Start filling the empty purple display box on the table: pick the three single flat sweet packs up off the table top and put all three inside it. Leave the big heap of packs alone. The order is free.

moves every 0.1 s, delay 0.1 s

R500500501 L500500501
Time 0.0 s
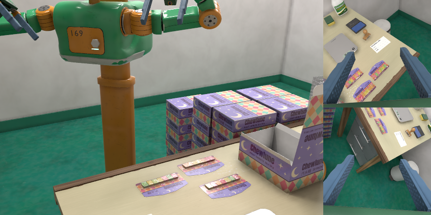C522 R403540493566563459485458411080e345542544 L499527457482558421403505525080e539529525

R500502501 L500502501
R500508501e500508500 L500508501e500508500
R499516501e500517500 L500515502e500517499
R499523501e500523501 L500523502e500522501
R500525501e499523503 L500525501e501521507
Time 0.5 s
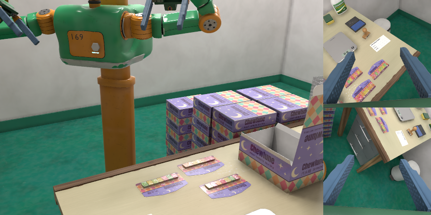C522 R403545493566563459485458411080e345545544 L499531457482558421403505526080e539532526

R500524502e499522503 L500524501e500521506
R500523502e500522501 L500523502e500522502
R500521501e500522500 L500521502e500522499
R500519501e500520499 L500519501e500520499
R500520501e500521499 L500520501e500521499
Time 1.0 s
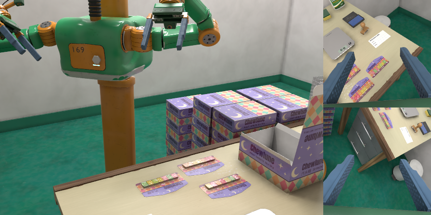C522 R403557493566563459485458411080e345557545 L499544457482558421403505526080e539543527

R500521501e500522500 L500521501e500522499
R500519501e500520499 L500519501e500521497
R500512502e501516496 L500512501e499518492
hold
hold
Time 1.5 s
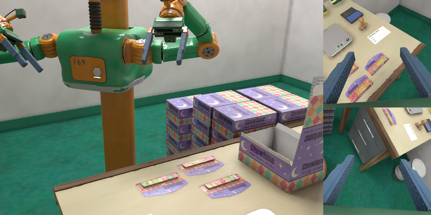C522 R403566493566563459485458411080e345567544 L499552457482558421403505526080e539554526

hold
R499501501 L499500502
hold
L502505500500501500461
L508518499501503500500
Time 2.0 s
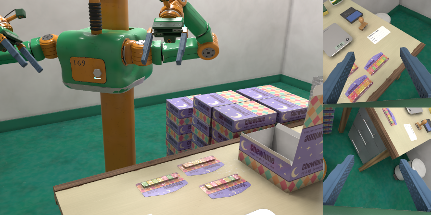C522 R403566493566563459485458411080e345567544 L499552457482558421403505526080e539554525

L515532499503506499500
L519543499507510499500
L521549498509514498500
L522551498510516497500
L523551498510516496500
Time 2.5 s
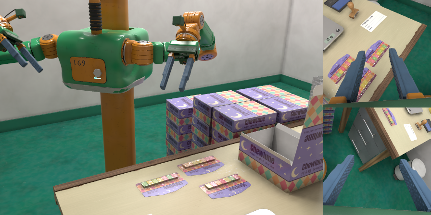C522 R403566493566563459485458411080e345567544 L507572455470566431410503543041e539559538

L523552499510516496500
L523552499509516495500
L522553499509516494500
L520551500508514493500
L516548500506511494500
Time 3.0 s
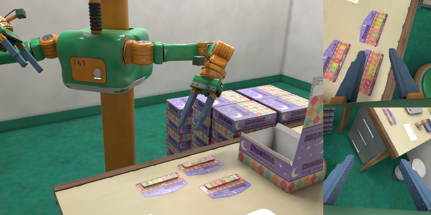C522 R403566493566563459485458411080e345568544 L519599454457578454426500567041e539561533

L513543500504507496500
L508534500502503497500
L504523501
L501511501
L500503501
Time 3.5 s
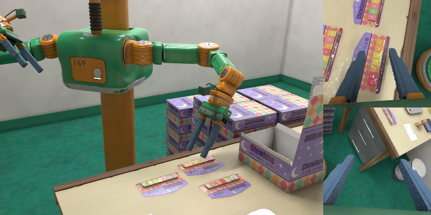C522 R403566493566563459485458411080e345567544 L524617454457582461433500574041e539562527

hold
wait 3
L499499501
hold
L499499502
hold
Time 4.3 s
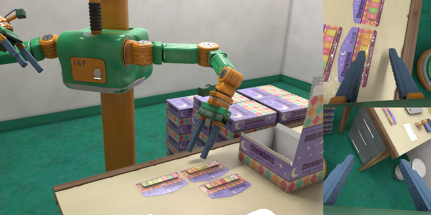C522 R403566493566563459485458411080e345567544 L523617454458582461432500574041e539561527

hold
L502500491
L505500483499499500500
L506503480
L505505484
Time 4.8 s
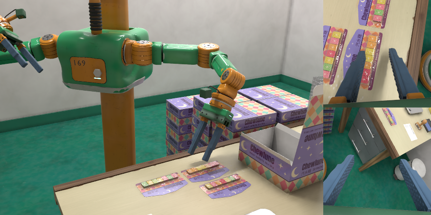C522 R403566493566563459485458411080e345568544 L525617449458582461432500573041e539562523

L503504491500499500500
hold
hold
hold
hold
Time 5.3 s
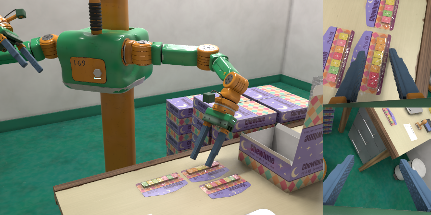C522 R403566493566563459485458411080e345567544 L526619446458582461432500573041e538562519

L500502501
L500504501500500499500
L499505501
L499505501
L500505501
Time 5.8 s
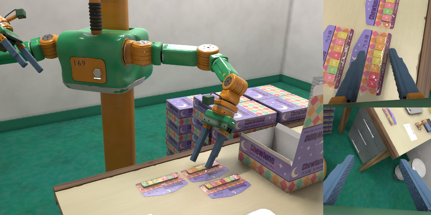C522 R403566493566563459485458411080e345567544 L526621446459582461432500573041e538562518

L500505501
L499505501
L499504501
L500503501
L500503501
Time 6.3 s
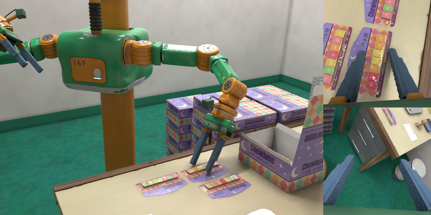C522 R403566493566563459485458411080e345567544 L526623446459582461432500573041e538562518

L500504501
L500499501
hold
hold
hold
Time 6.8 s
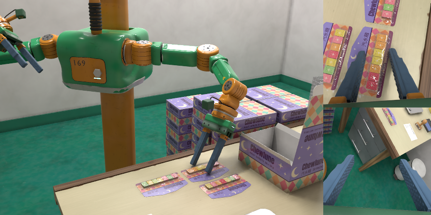C522 R403566493566563459485458411080e345568544 L526623446459582461432500573041e538562518

hold
hold
L499500501500500500460
hold
hold
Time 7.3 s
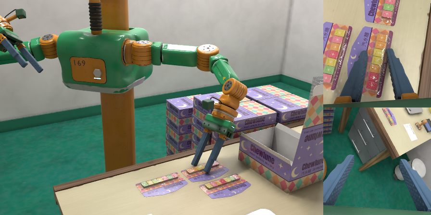C522 R403566493566563459485458411080e345567544 L526623446459582461432500573022e538562518

hold
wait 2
L500496501
L501487501
L503476501499498500500
L504466501499492500500
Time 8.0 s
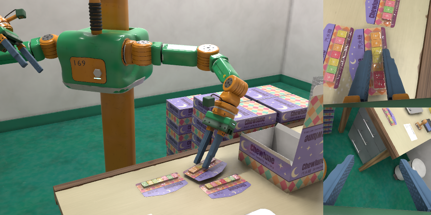C522 R403566493566563459485458411080e345568544 L526620446459582461431500573019e538562518

L505462500500487500500
L506464500500484501500
L506468499500482501500
L507469499500481501500
L509470499500481500500
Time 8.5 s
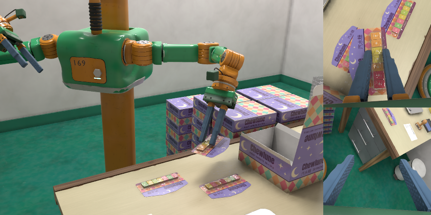C522 R403566493566563459485458411080e345568544 L530602445471582451415500552019e539560524

L513471500499481500500
L517474500499481500500e500499502
L523479500499481501500e500500499
L528485500500481500500e500501497
L531492500500481500500
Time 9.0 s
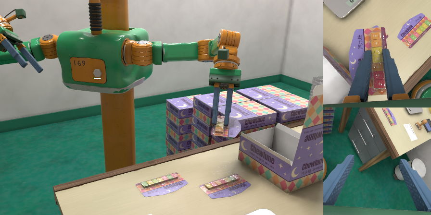C522 R403566493566563459485458411080e345568544 L539590445488582444402500521019e539558526

L533498500500481499500
L533502501500481499500
L533504501500480499500
L533506502500480499500
L533506502499481499500
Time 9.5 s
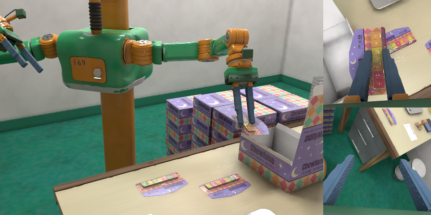C522 R403566493566563459485458411080e345567544 L556590444507582443401500487019e539558525

L533506502499481499500
L533506502500481500500
L535507502500481500500
L536507502500483499500
L532505502500489498500
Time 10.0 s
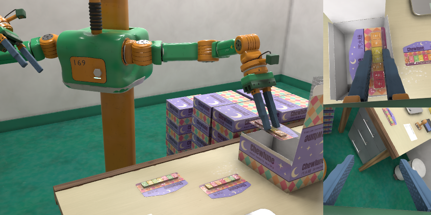C522 R403566493566563459485458411080e345567544 L574593444524582449410499456019e539558521

L525504501500494498500
L513502501
L504500501
hold
hold
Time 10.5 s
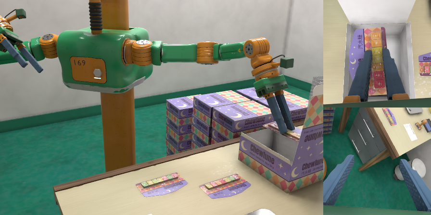C522 R403566493566563459485458411080e345567544 L582595444530582451414501449019e537558516

L500514498
L500529495
L500541495500499500500
L500545496
L500542499
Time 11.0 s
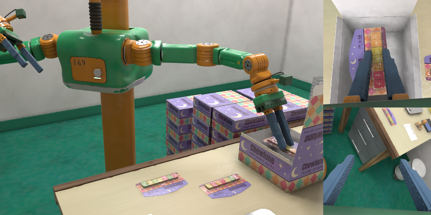C522 R403566493566563459485458411080e345567544 L582608442530582451414501448019e537559516

L499535501
L499525502
L499517502
L499508501
hold
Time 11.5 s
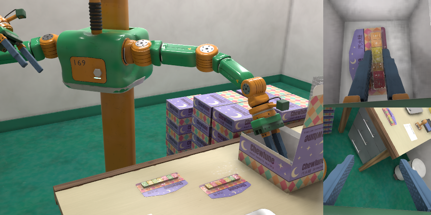C522 R403566493566563459485458411080e345567544 L582623442530582451414501449019e537561513

hold
hold
hold
L499499501499500500520
hold
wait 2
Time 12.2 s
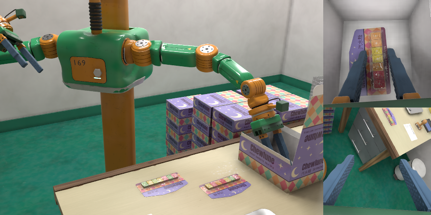C522 R403566493566563459485458411080e345567544 L582623442530582451414500448039e537561513

L500497501
L499484501
L499468501
L499454501500503500500
L498447500500506500500
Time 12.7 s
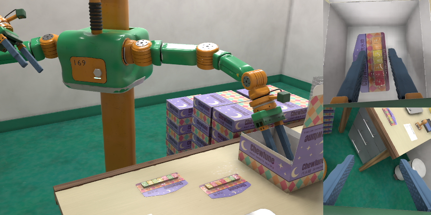C522 R403566493566563459485458411080e345567544 L582614442530582451414501449039e537560515

L493448499500511500500
L485454497500515500500
L473468495499518500500
L461482493499520500500e503501506
L454492493500520500500e503503510
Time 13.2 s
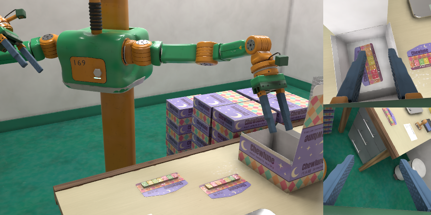C522 R403566493566563459485458411080e345567544 L574592440517582445404500470039e537558514

L451497493500521500500
L451500493500521501500
L451501493500521501500
L451500493500521501500
L450500494500521501500
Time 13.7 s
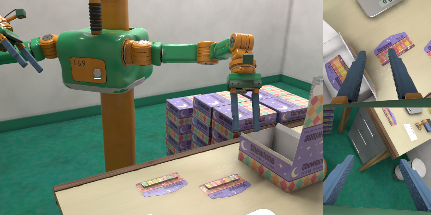C522 R403566493566563459485458411080e345568544 L550591436498582442400501505039e538559518

L450500494500521501500
L450500494500521501500
L451500494500521501500
L451500495500520501500
L451501495500520501500
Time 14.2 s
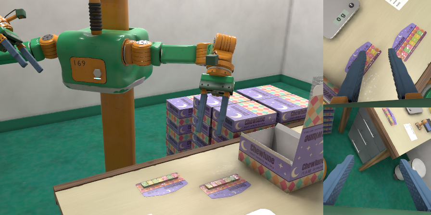C522 R403566493566563459485458411080e345568544 L526591433478582447408501540039e537559514

L452504495500521501500
L453510495500521501500
L457517496500521501500
L462528497500521501500
L470536498500519501500
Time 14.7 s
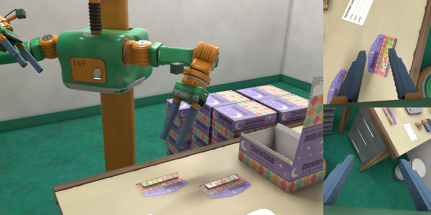C522 R403566493566563459485458411080e345567544 L503597430460582459428500570039e533561505

L480542500500514501500
L489543501500510501500
L495538502
L499528501
L500515502
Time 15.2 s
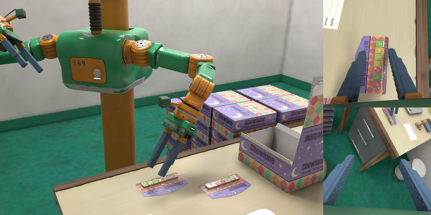C522 R403566493566563459485458411080e345567544 L495617430452582468443499582039e530565500

hold
hold
hold
L500503502500500499500
L500507503499501498500
L500508503
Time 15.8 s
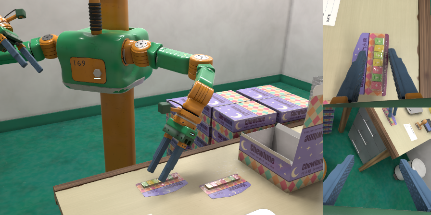C522 R403566493566563459485458411080e345568544 L495620430452582468443499582039e530566501

L500507502
L500505501
L500503501
L500501501
hold
